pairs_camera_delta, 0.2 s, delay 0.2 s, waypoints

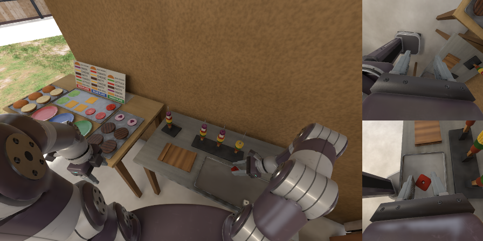R 294 261 778, -66 33 68, 31 -70 65, 42. L -308 192 539, 0 68 73, 10 -73 68, 60. Base. Camera 908, 0 -68 -73

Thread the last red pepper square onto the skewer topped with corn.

R: position x=+30 y=-49 z=-9 rotation rx=+0.3 ry=+11.5 rz=+12.2 grip=-3 | L: position x=+0 y=+0 z=+0 rotation rx=+0.2 ry=+0.1 rz=+0.1 | base forward=+0 left=+0 turn_left=+0.0
